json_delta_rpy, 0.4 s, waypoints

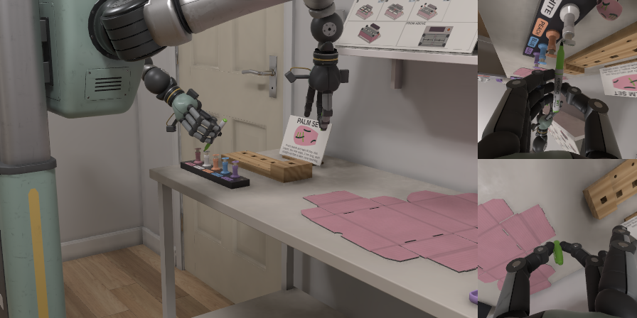R 574 -211 182, 6 9 -99, 49 86 10, 5, tips 0 -12 144, 23 89 140, 0 10 145, -23 78 145. L 456 110 122, 36 -73 -58, 89 45 0, 6, tips 0 13 144, 23 -11 146, 0 -11 146, -23 -11 146. Base. Camera -445 -1340 448, 55 80 -23, 83 -56 -1

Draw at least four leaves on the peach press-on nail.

{"right": {"position": {"x": 0.3, "y": 0.0, "z": -0.3}, "grip": 0.00, "thumb": {"thumb_x": 0.0, "thumb_y": 29.6, "thumb_z": -17.5}, "index": {"index_x": 0.0, "index_y": 0.9, "index_z": -0.6}, "middle": {"middle_x": 0.0, "middle_y": -45.9, "middle_z": -38.0}}, "left": {"position": {"x": 0.4, "y": 0.1, "z": 1.8}, "rotation": {"roll": -0.1, "pitch": -0.1, "yaw": 0.0}, "grip": 0.00, "thumb": {"thumb_x": 0.0, "thumb_y": -30.3, "thumb_z": -17.2}, "index": {"index_x": 0.0, "index_y": 18.3, "index_z": -8.7}, "middle": {"middle_x": 0.0, "middle_y": 19.7, "middle_z": -9.7}, "ring": {"ring_x": 0.0, "ring_y": 20.5, "ring_z": -10.7}}, "base": {"forward": -0.1, "left": -0.1, "turn_left": 0.0}}
